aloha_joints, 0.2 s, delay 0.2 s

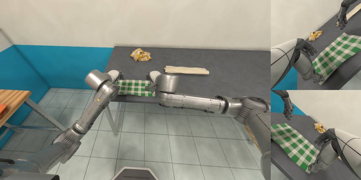R joints 51 44 -69 123 12 -76 78, 621 -63 898, 25 7 -96, 94 22 26, 78, tips 11 4 134, 25 98 135, 7 98 135, -12 99 132. L joints 22 18 -25 124 7 -85 27, 619 133 896, 25 -8 -96, -94 22 -26, 80, tips 11 -3 134, 25 -99 135, 7 -99 135, -11 -100 132. Torso joints 690. Base. Head 3 48. Camera 134 4 1387, 67 4 -74, 5 -100 0
[0.385, 0.307, -0.443, 2.159, 0.119, -1.479, 0.479, 0.77, 0.011, -0.003, 0.134, 0.025, -0.099, 0.135, 0.007, -0.099, 0.135, -0.011, -0.100, 0.132, 0.885, 0.763, -1.196, 2.144, 0.204, -1.328, 1.354, 0.75, 0.011, 0.004, 0.134, 0.025, 0.098, 0.135, 0.007, 0.098, 0.135, -0.012, 0.099, 0.132, 0.690, 0.000, 0.000, 0.000, 0.054, 0.836]

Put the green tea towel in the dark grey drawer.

[0.257, 0.330, -0.473, 2.236, 0.054, -1.272, 0.425, 0.95, 0.010, 0.007, 0.134, 0.025, -0.109, 0.135, 0.007, -0.109, 0.135, -0.012, -0.109, 0.132, 0.780, 0.786, -1.228, 2.199, -0.053, -1.240, 1.364, 0.95, 0.010, -0.006, 0.134, 0.025, 0.108, 0.135, 0.007, 0.108, 0.135, -0.012, 0.109, 0.132, 0.690, 0.000, 0.000, 0.000, 0.054, 0.835]
